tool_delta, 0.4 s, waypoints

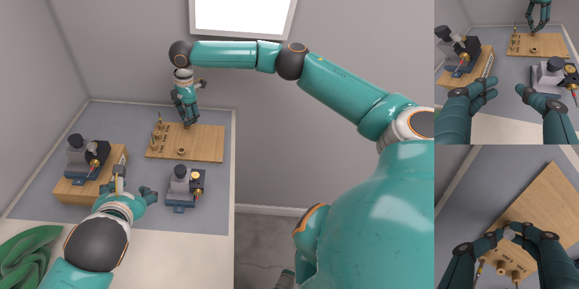R -84 538 620, 0 100 1, 67 1 -74, 8, tips 0 -12 143, 12 13 145, -12 13 145. L -173 466 286, -14 64 75, 99 14 7, 28, tips 0 23 145, 12 -22 146, -12 -22 146. Base. Camera 587, 3 73 68, 100 -4 0

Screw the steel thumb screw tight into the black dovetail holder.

R500500488500500499492t500523487i500480491m500479491 L500500500500500500501t500500500i500499500m500500500 B500500500
